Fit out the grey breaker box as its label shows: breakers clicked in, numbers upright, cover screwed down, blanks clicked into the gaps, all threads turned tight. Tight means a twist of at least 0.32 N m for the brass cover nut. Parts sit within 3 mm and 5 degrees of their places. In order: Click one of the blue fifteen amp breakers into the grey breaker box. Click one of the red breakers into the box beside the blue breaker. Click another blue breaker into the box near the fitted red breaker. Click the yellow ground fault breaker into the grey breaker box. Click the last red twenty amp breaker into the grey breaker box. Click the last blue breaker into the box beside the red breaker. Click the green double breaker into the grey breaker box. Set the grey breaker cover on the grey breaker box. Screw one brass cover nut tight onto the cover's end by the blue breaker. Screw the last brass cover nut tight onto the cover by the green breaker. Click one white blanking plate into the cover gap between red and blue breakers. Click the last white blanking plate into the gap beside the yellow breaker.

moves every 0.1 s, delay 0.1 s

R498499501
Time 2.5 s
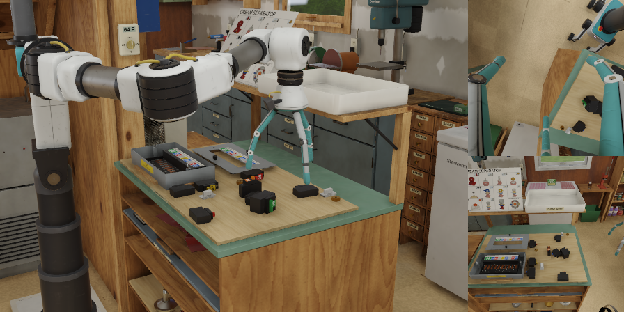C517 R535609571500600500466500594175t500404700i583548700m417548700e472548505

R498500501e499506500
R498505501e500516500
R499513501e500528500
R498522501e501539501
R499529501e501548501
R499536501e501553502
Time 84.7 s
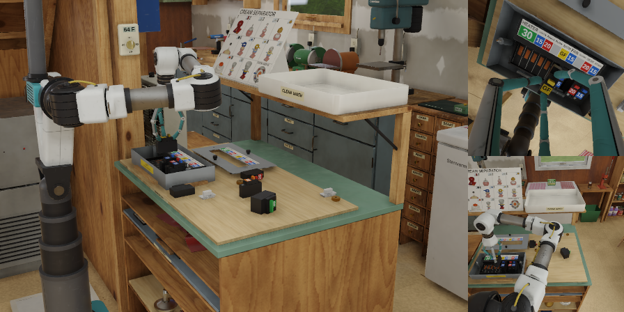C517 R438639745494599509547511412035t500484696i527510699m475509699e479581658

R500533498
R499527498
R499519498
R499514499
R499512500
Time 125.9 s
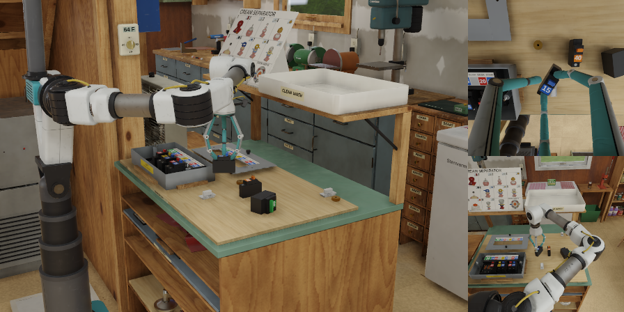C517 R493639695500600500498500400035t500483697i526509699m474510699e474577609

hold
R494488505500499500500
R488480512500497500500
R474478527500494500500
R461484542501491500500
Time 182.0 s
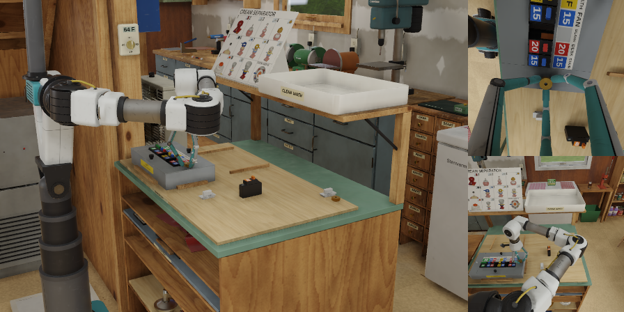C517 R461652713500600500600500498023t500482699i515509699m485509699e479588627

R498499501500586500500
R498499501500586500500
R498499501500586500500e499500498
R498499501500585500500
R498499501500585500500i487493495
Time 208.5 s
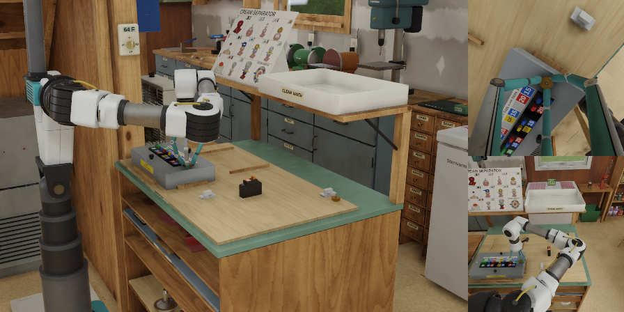C517 R461652713500600500413500451021t500484698i517508699m488509698e479594627

hold
Rt501526490i460487482m530474483
hold
hold
R498499500499507500500t501526490i460488482m529473483
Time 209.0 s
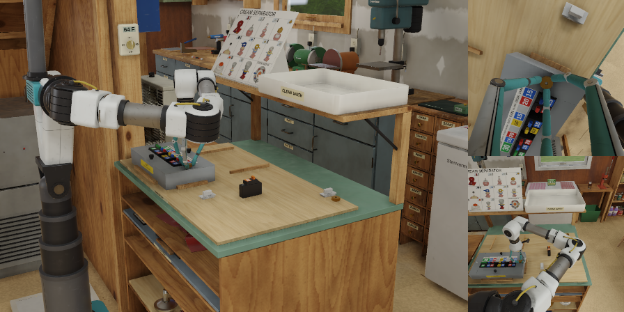C517 R461652713500600500408500461021t500484698i516508699m487509698e478594627

R498499500499514500500
R498499500499520500500
R498498499500522500500t501526490i459489482
R497498499500517500500
Rt501526490i459490482m529472483
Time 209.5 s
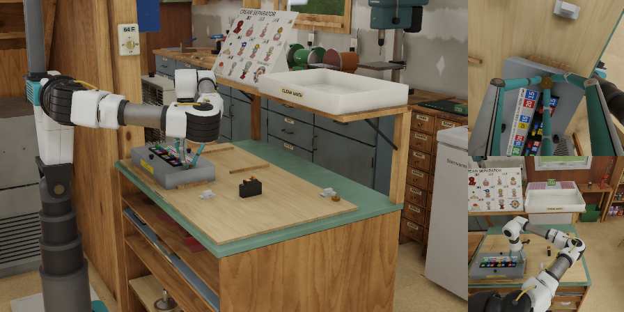C517 R461652713500600500402500479021t500484698i517508699m488509698e478594627

hold
Rt501526490i458491482m528471482
hold
hold
R498499500500500500500
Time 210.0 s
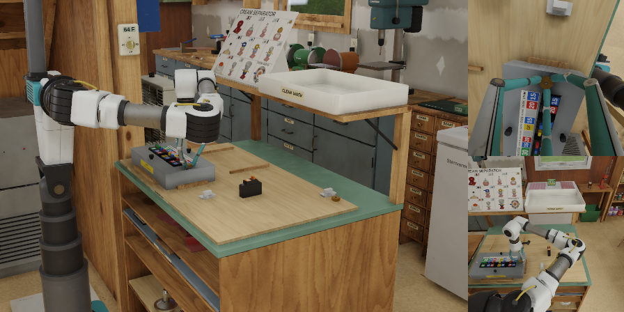C517 R461652713500600500401500484021t500483698i516507699m488509698e479594627

Rt501526490i458492482m528470482
hold
hold
R498499500500500500500t501526490i457493481m527469482
hold
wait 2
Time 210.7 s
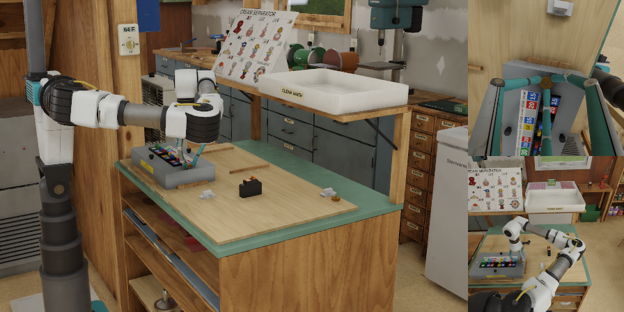C517 R461652713500600500401500483021t500484698i516508699m487509698e478594627

R498498500500495500500t501518493i470492488m522480488
R497498500500489499500t500505499i491498498m506493498
R497498500500485499500t500499500i501500500m499500500
R498498500500484499500t500499500i501501500m499501500
Rt500499500i501501500m499501500
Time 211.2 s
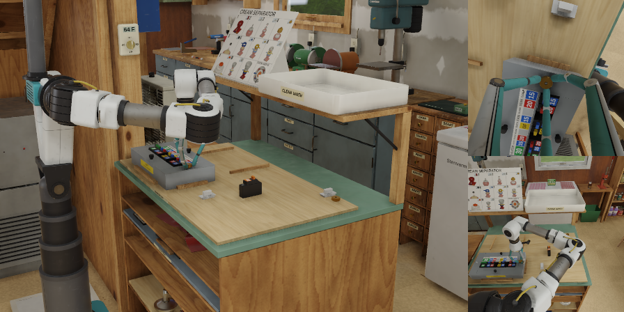C517 R461652713500600500403500475024t500481699i517508699m486509699e479594627

Rt500499500i501501500m498501500
Rt500498500i502502500m498502500
Ri502501500
Ri502501500m497501500
Rt500498500i501501500m497501500
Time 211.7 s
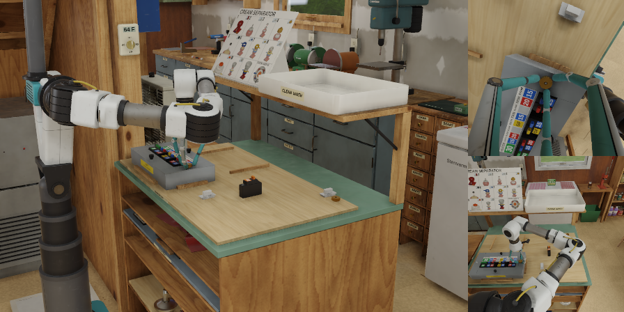C517 R461652713500600500406500466031t500478699i520511699m482512699e479594627

Ri501501500m497501500
Rt500498501
Rm498500501
Ri501501501
R498498500i500501500
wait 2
R499497500
R500496500
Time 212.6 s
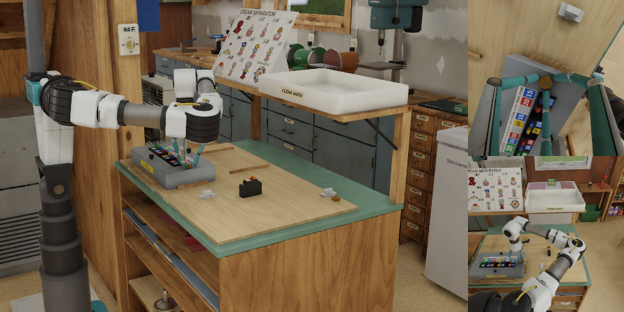C517 R461652713500600500406500466036t500476700i521512699m479512700e479594627

R500493500
R499491500
R499490501
R498491501500496500500
R499493501500479500500
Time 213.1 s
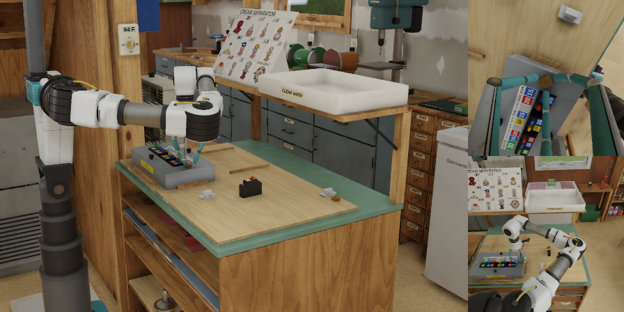C517 R461649713500600500406500466036t500476700i521512699m479512700e479593627

R499496501500458500500
R499497500500441500500
R499499500500433500500
R498502500500430500500
R498506501500432500500t500501500m502499500
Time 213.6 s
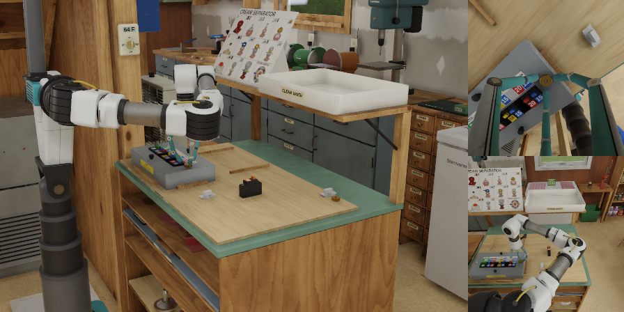C517 R461648713500600500449500414036t500476700i521512699m479512700e479592627

R498509501500449499500m501500500
R498509501t500503500i498499500m502499500
R498507500t500504499i496497499m505497498
R498504500t500511497i486492496m515491495
R498502500t500504500i498498500m503498500
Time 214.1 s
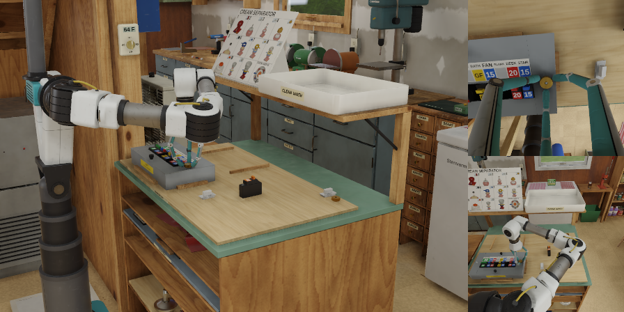C517 R461651713500600500491500400027t500480699i518510699m483510698e479593627

Rt500500501i499500500m501500500
Rt500512496i484491494m516491494
Rt500525490i469482486m531482486
R499500501500506500500t500530487i462478481m537479481
R498499500500512500500
R498499500500517500500i464478481
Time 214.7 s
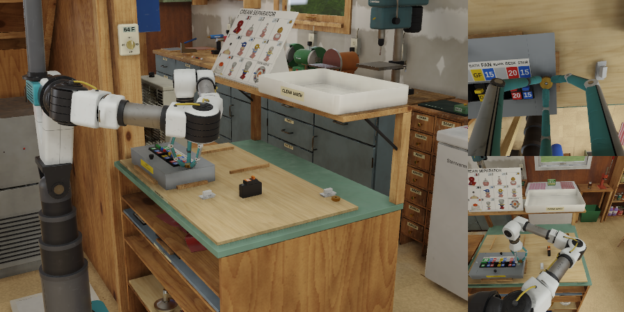C517 R461652713500600500489501401021t500484698i515509698m486508698e478594627

R498499500500519500500e500497496
R499499500500520500500m535478481
R499499500500521500500i461481481
R499499500500521500500
R499499500500520500500i460484481m531475482
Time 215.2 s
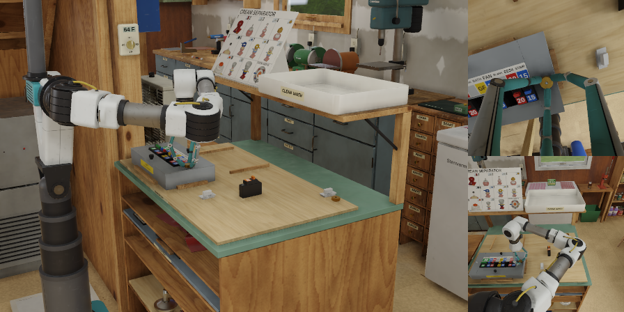C517 R461652713500600500465501406021t500484698i518506698m489511697e479593627

R500499500500515500500i458486481m530473482
hold
R500499499i456489481m527471483
Rm527470482
Ri456491481m526469482
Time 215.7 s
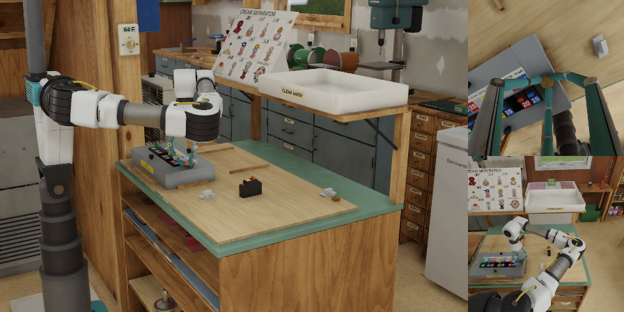C517 R461652713500600500451501413021t500484698i519504698m491512697e479593627

hold
R499499499499502500500i455492481m526467482
R499499499499507500500
R499499499500512500500t501528489i454493480m525466482
R500499499500517500500
R500499499500518500500t501528489i453495480m524465482
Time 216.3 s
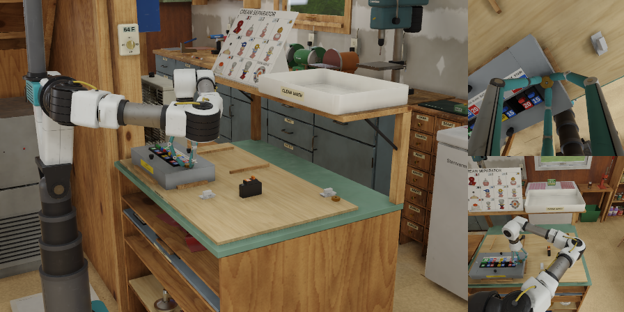C517 R461652713500600500444500417021t500484698i518504698m490512697e479593627

R499499499500515500500
Rt501528488i452496479m524463481
R499499499
Rt501528489i451498480m523462481
Rt501528489m523462481
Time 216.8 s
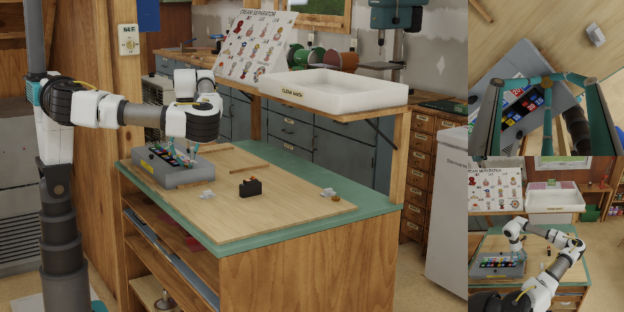C517 R461652713500600500435500424021t500483698i518505698m490511697e479594627

Rt501528488i451498479m523461480
R499499499500501500500t501521492i462493485m523474486
R499499499500495500500t500507498i487499497m507490497
R499499500500489500500t500499500i501500500m500501500
R499499500500484500500i501501500m499500500
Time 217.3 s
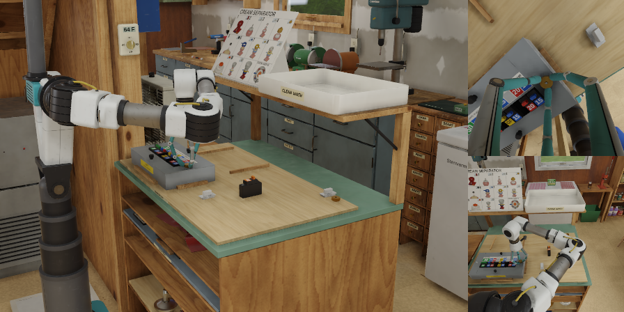C517 R461652713500600500436500423023t500482698i518505698m489512698e479594627

R499499500500484500500t500499500i501502500m499500500
R499499500500488500500t500499500i501502500m498500500
Rt500498500i502502500
hold
hold
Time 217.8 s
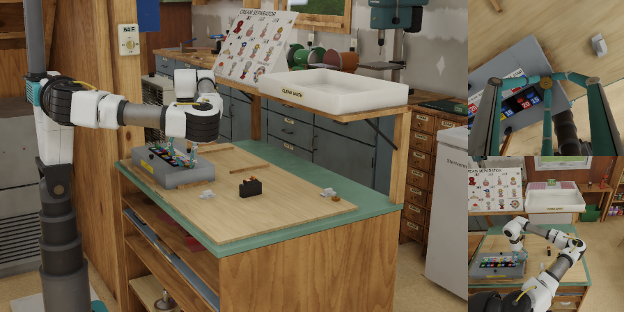C517 R461652712500600500450500413029t500479698i521507698m486513698e479594627

Rt500501500
R498498501
hold
Rt500499500i500501500m496501500
R499496500t500496501i501504501m493501501
R501485499t500490501i506507501m489503501
R506472497501500499500t500491501m491503501
R520469491503501497500i504504500
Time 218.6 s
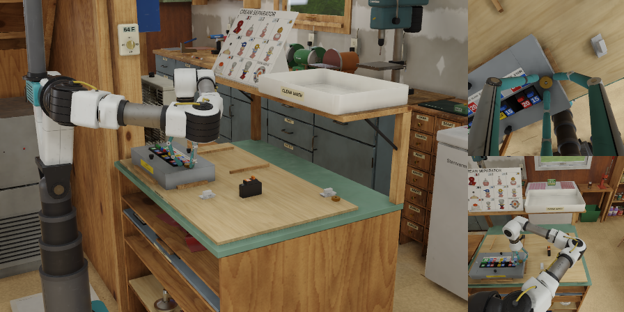C517 R461650712500600500450500413043t500472699i525513699m477515699e479592627

R535475485505501496500
R544486480506501495500t500499500m499500500
R549494478507501495500
R553498476508501494500
R558501474508501493500
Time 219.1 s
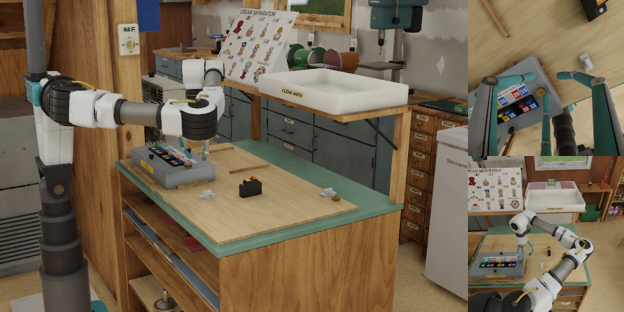C517 R474643708504600506450508414050t500469699i527516699m473516699e477590617

R566503470510502492500
R573504467511502491500
R578504465512502491500
R581504464512502491500e478500460
R582504464512502491500e479501465
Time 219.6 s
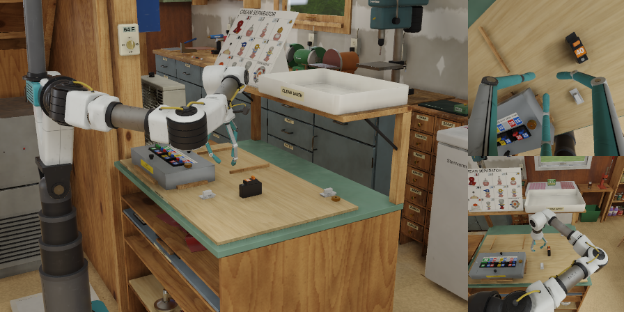C517 R500644698513597519449523417050t500468699i527516699m473516699e470591600

R582505464512502491500
R582506463512502490500
R582507463512502490500
R582509463512502490500
R582511463512502491500
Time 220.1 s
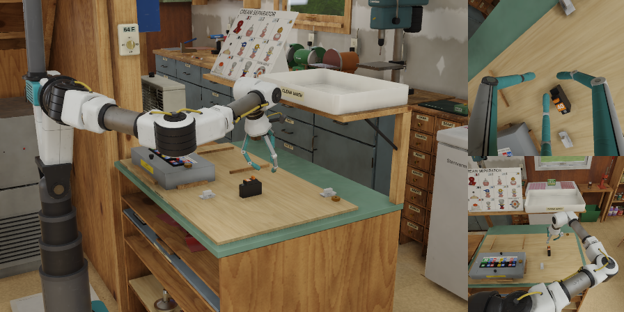C517 R536647685524590536451543424050t500468699i527516699m473516699e464593589

R581513464512502491500
R580513465513502491500
R576513466512502491500
R569512469511502491500
R556510475509502493500
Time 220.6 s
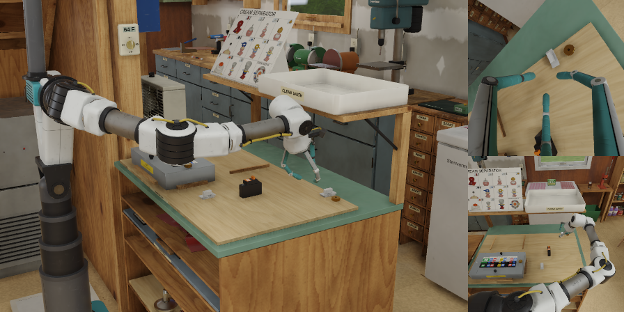C517 R568651673533580549455560434050t500468699i527516699m473516699e466599595

R543508481506502494500
R526504489504501496500
hold
hold
hold
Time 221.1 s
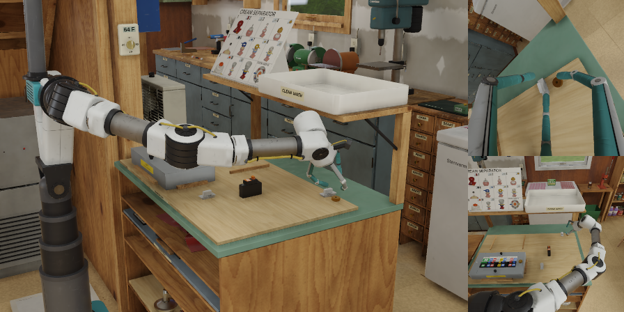C517 R583654668538575555457567439050t500468699i527516699m473516699e469602601

hold
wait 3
R498497501
hold
hold
R499508503
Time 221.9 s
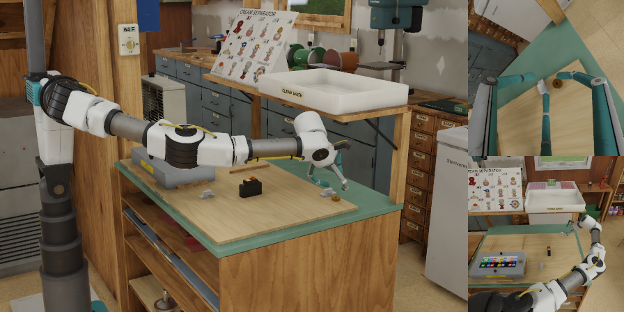C517 R583653668539574555458567439050t500468699i527516699m473516699e469602601

R500519506
R501529508
R502530508500501500500t500502500i499499500m501499500
R501524506t500504499i495497499m505497499
R500517504t500501500i499500500m502499500
